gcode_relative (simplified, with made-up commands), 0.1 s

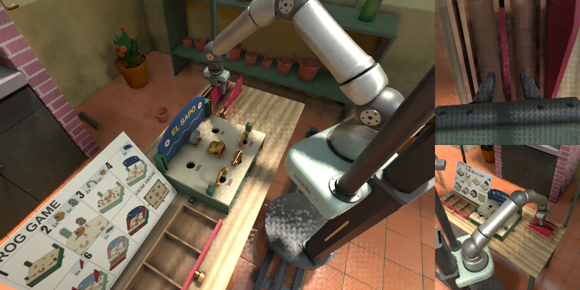R 627 200 61, 10 -15 -98, -82 -57 0, 41. Base. Camera -174 614 752, 56 -28 -78, -46 -89 -1

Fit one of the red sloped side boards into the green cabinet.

G91 G1 X0.2 Y-0.1 Z0.5 A0.0 B0.0 C0.0 S0.5
